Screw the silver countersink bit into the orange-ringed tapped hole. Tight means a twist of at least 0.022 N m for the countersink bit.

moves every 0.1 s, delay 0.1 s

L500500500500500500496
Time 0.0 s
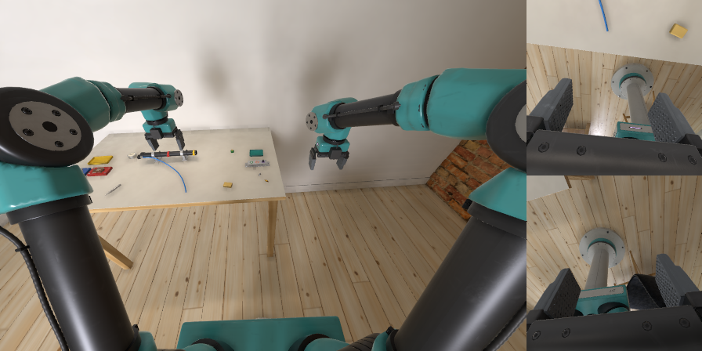C543 R554603374500600500600500503094 L403599398500600500600500503094

L502501501500501500500
L506504503500503500494
L515508506500505500500
L524513509500506500496
L532517513500505500500
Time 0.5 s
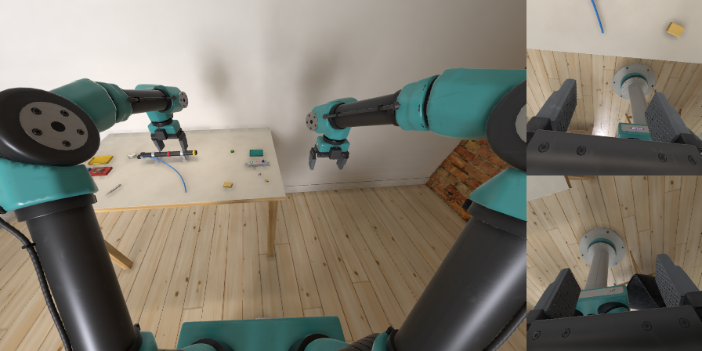C543 R554603374500600500600500503094 L409602401500600500600500497081

L537521515500505500496
L542523517500505500500
L543524517500505500497
L543524517500505500500
L542524517501505500495
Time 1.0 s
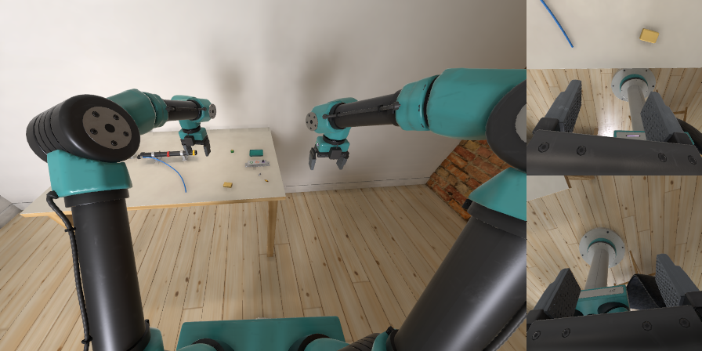C543 R554603374500600500600500503094 L431614409500600499599500487074

L543524517501505500500
L543523517500505500497
L542523517500505500500
L542524517500505499495
L542524517500505499500
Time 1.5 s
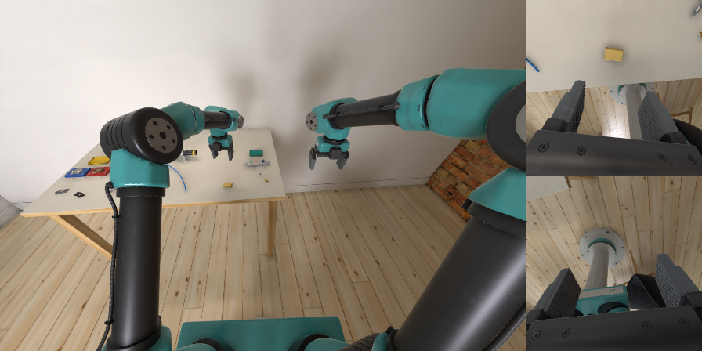C543 R554603374500600500600500503094 L455628419500600499597500478061

L541524517501505500497
L541527516501506500500
L538530515500505500495
L536533515500505500500
L534535514501505500497
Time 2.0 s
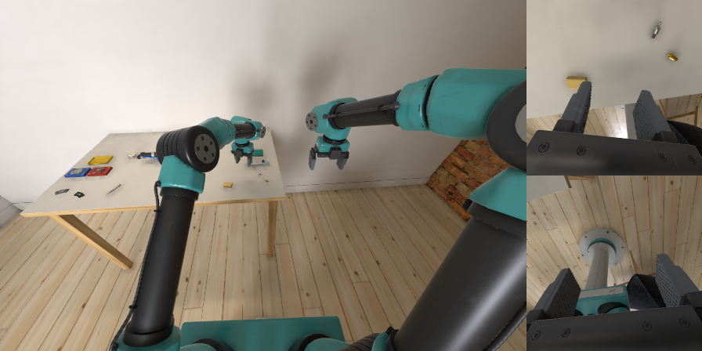C543 R554603374500600500600500503094 L477643428500600499595500468053

L529533512501505500500
L525529510500505500500
L518522507500504500500
L511514504500504500500
L506506502
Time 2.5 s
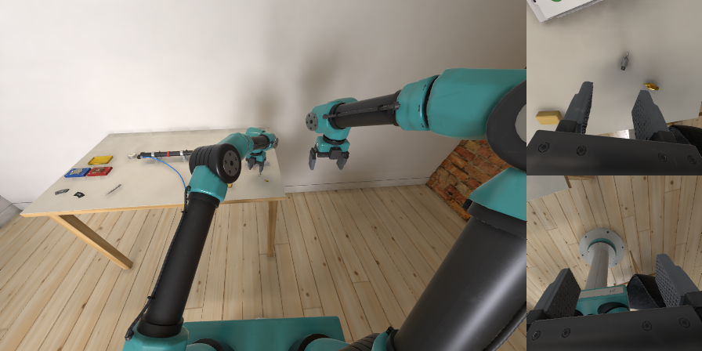C543 R554603374500600500600500503094 L489657432499600500592500460050

hold
hold
L499501500500500499496
L500503500
L500506499500500500490
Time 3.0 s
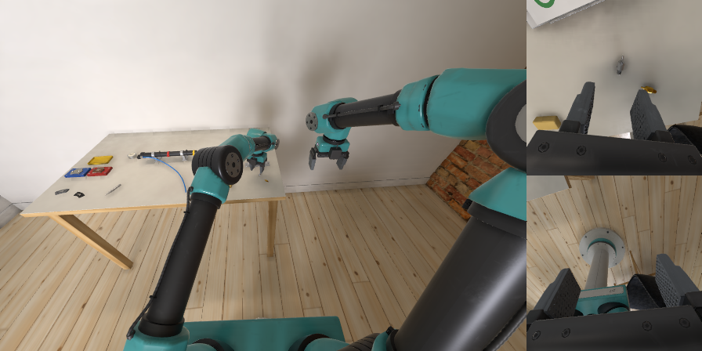C543 R554603374500600500600500503094 L489658433500600500591500459042

L501511498
L501516497500500500490
L501519496
L501519497500500500497
L501516499
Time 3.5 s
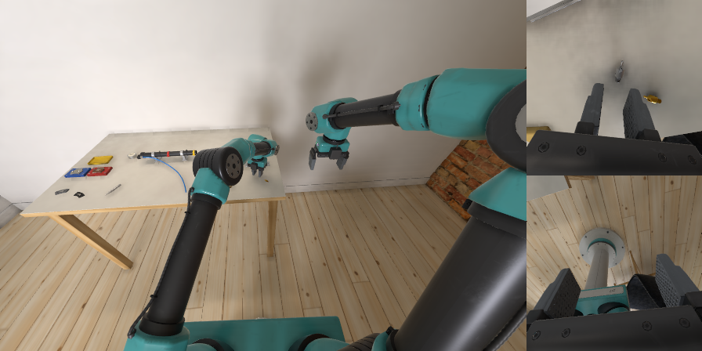C543 R554603374500600500600500503094 L490666431500600500591500459025

L501512499
L500508499
L500505500
hold
hold
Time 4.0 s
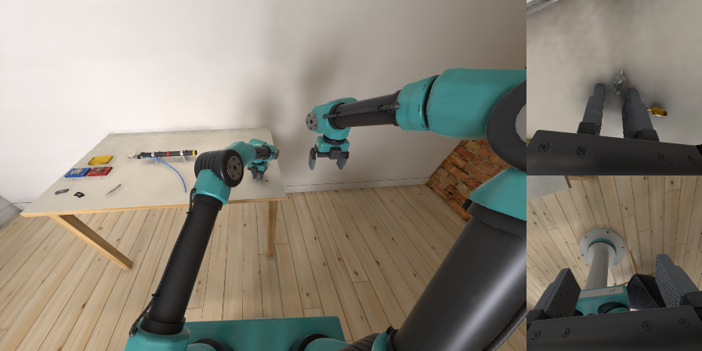C543 R554603374500600500600500503094 L490671431500600500591500459025

L500500500501500500475
hold
hold
hold
hold
hold
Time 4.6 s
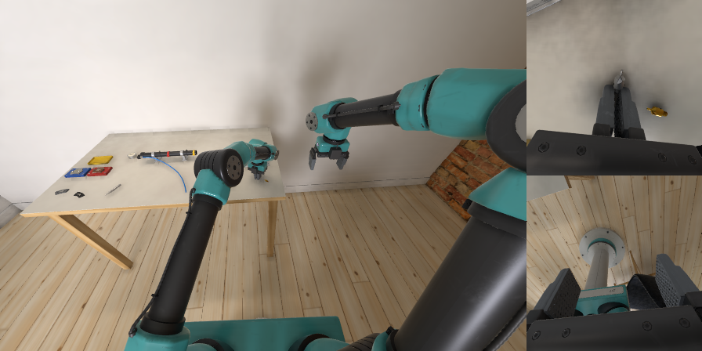C543 R554603374500600500600500503094 L490671431500600500591500459005

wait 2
R498501503 L500496500
R495501506501500501494 L500492500500501499500
R490503512501501503500 L500485500501503497500
R484504519501501505489 L500478500502504494500
R479506526502501506500 L500471500503506491500
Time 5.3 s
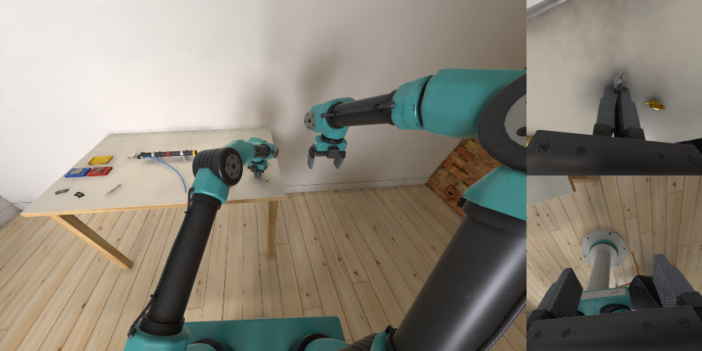C543 R550604379497600501600503503084 L490666431503600501590498457005

R475507530503502507493 L501468500504508489500
R473508533503502507500 L500472500505509487500
R472508535503502507493 L500477499505510486500
R472507534503502508500 L499484499505510486500
R472507534504501508493 L499489499505510486500
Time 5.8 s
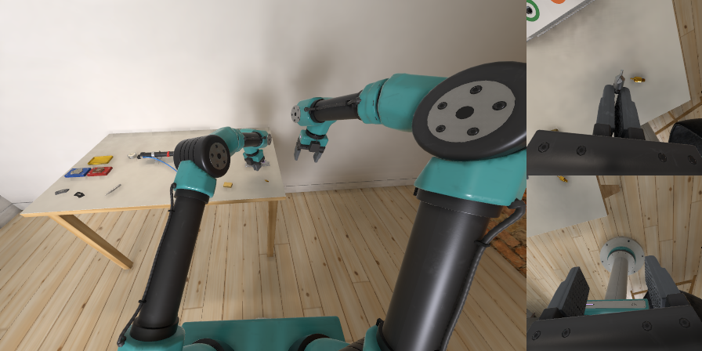C543 R536608396484599506599516500067 L490651431527596508579482442005

R472508535504501508500 L499491499505510486500
R472508535503502508493 L499492498504510486500
R472508535503502508500 L498492498504510486500
R472507534503502508493 L499493498505510486500
R473507534503502507500 L499493497505510486500
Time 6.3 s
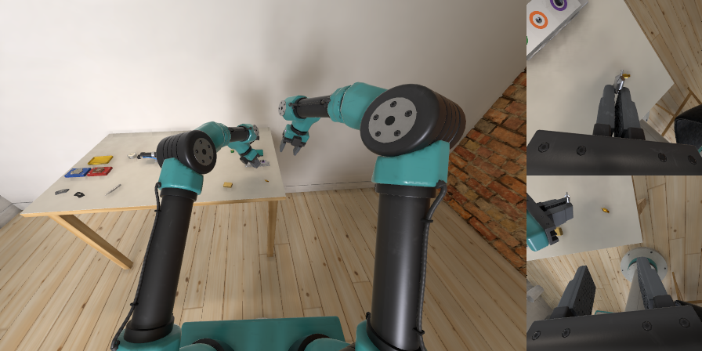C543 R519613417468594512595532498046 L490646430555583508558469425005

R472508533504502507495 L498492497505510486500
R472511530504502508500 L498491498505510486500
R472513526503502508500 L499491498505510486500
R474515521503501507500 L499492498505510486500
R475516516503501506500 L498492498505510486500
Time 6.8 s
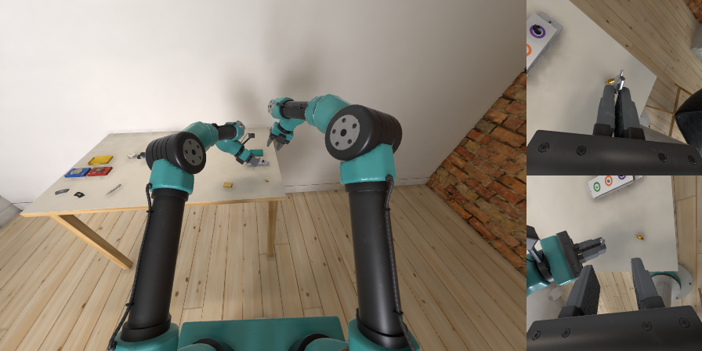C543 R505618431458589518590544497041 L489642428574567504536465413005

R479515511502501505500 L498493497504509488500
R482513507502501504500 L498494497503507490500
R489509505502501503500 L499496498502505493500
R493506502 L499498500501503496500
R498502501500500501500 L500499500
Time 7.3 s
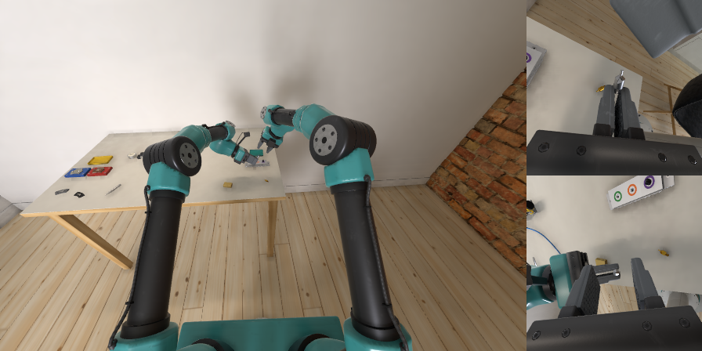C543 R496625436451585522586550497041 L488638427585552497518466408005

L500500500500500499500
hold
hold
R499502499500500500497
R497504499
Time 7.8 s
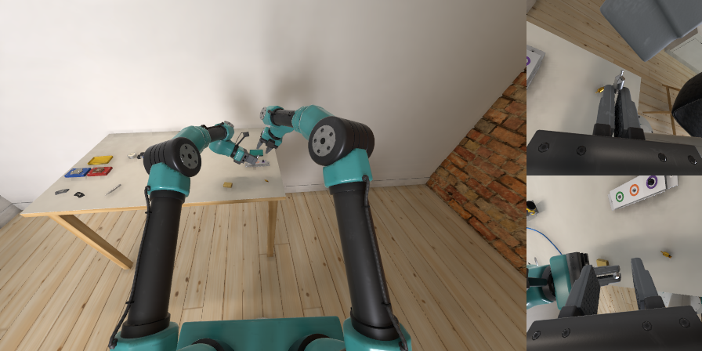C543 R495626436451584522586551497038 L488638427586551497517466407005

R495506498500500500497
R493509497
R492511497500500500497
R492511497
R493510496500500500497
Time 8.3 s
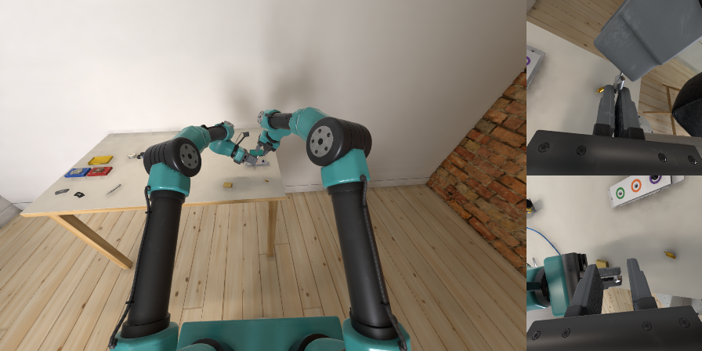C543 R491631435451584522586551497032 L488638427586551497517466407005

R495508497
R497505498500500500497
hold
R500501499500500500497
hold
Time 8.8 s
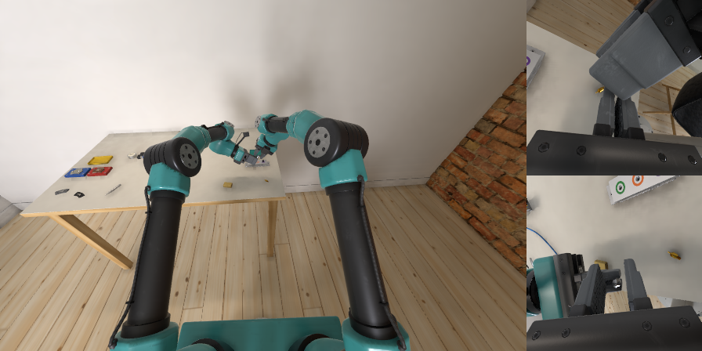C543 R490633434451584522586551497023 L488638427586551497517466407005

R500500500500500500497
hold
R500500500500500500497
hold
R500500500500500500497
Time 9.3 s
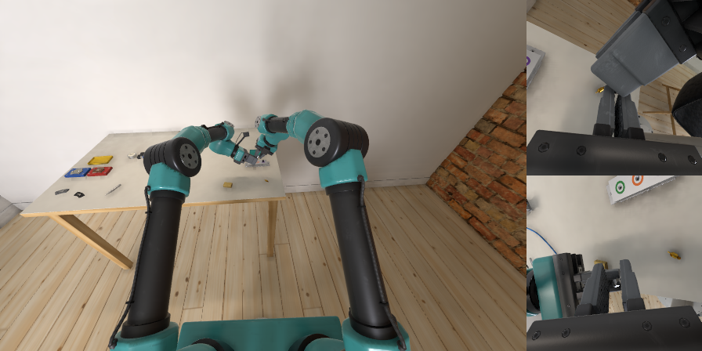C543 R490633433451584522586551497017 L488638427586551497517466407005

hold
R500500500500500500497
hold
R500500500500500500497
hold
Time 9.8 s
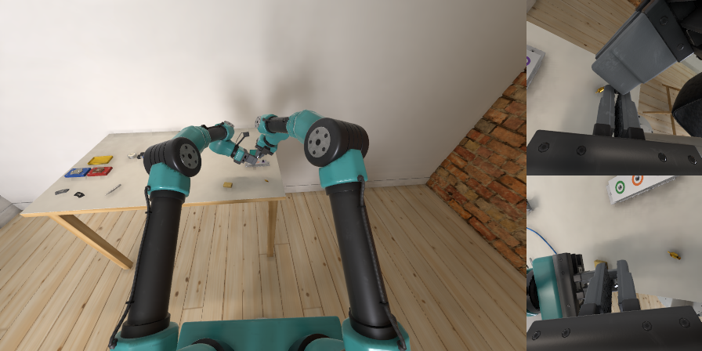C543 R490633433451584522586551497009 L488638427586551497517466407005

hold
hold
R500500500500500500497
hold
hold
L500500500500500500515
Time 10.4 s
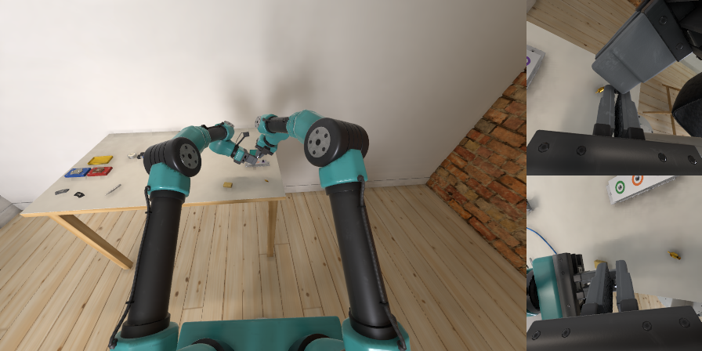C543 R490633433451584522586551497009 L488638427586551497517466407006

hold
hold
hold
L498499500
L495497500
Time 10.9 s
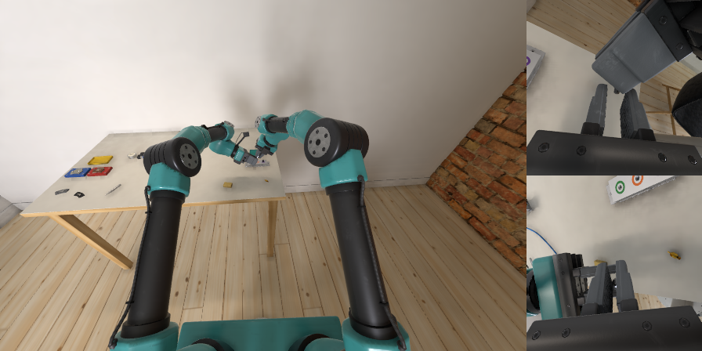C543 R490633433451584522586551497009 L488638427586551497517466407020

L489493500500500501507
L481489500500501501500
R500500501502497499500 L471485501499501503508
R499502503507491497500 L462484501499502505500
R499504507510486495500 L457483500499503508503
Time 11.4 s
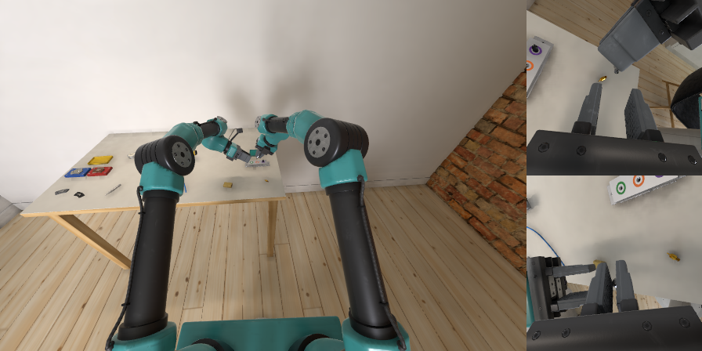C543 R490633434451584523587549505009 L475632427583555495517466407031

R498506512510485494500 L455483500498504510500
R497509518510486494500 L455484499497504511503
R496513523511486495500 L454486499497504512500
R496515527511485495500 L458486500498504511500
R496517530511486495500 L466489500498504509500
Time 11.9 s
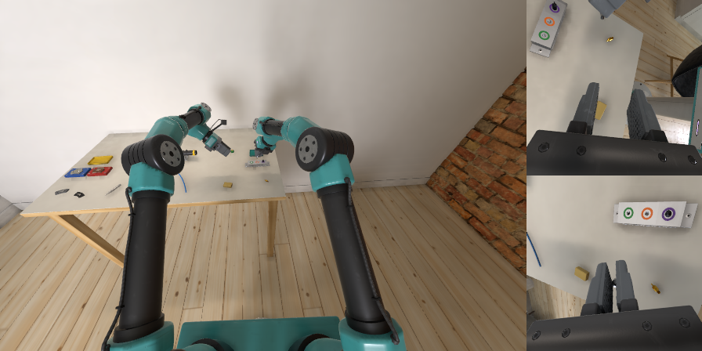C543 R488639445453584526585536538009 L451623427570570487517466407037

R495520530511486495500 L474492500499503507500
R496522528511485494500 L484495500499502505500
R496523524511485494500 L492498500499501502503
R496524520510486495500 L498500500
R497521516510486495500
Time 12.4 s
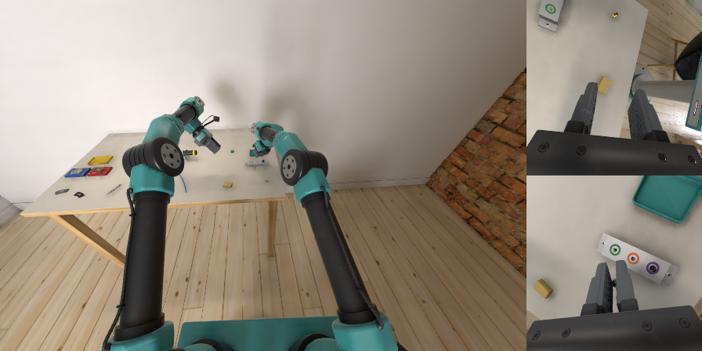C543 R486651459454584530573517567009 L442621427564575484517466408040

R498518511511486495500
R499513508510488496500
R499509505507490497500
R500504502505494498500
hold
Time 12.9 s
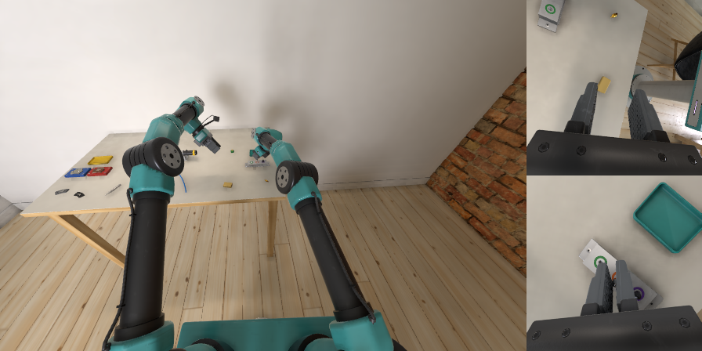C543 R485658463453582533558501581009 L442620427564575484517466408040

hold
R499501500
hold
R500501500500499500500
R500502500
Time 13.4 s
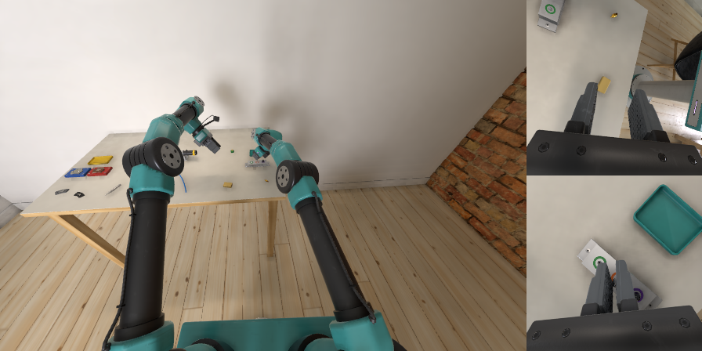C543 R485658463453582533557500582009 L443620427564575484517466408040

R500505500
R500506500500499500500
R500507500
R500506500500499500500
R500505500
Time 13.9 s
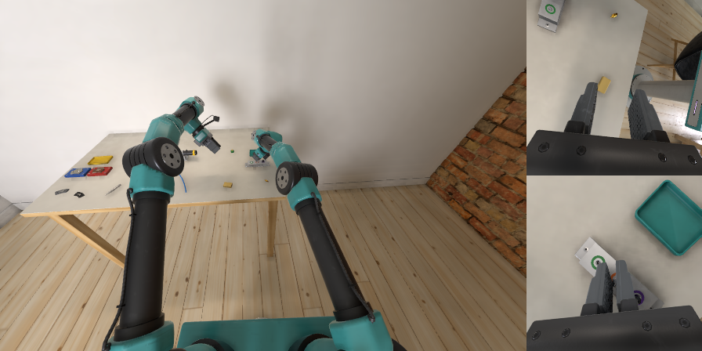C543 R485661463452582532556500583009 L443620427564575484517466408040

R500504500
hold
R500502500
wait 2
R500502500500506500500
R500502501500512500500
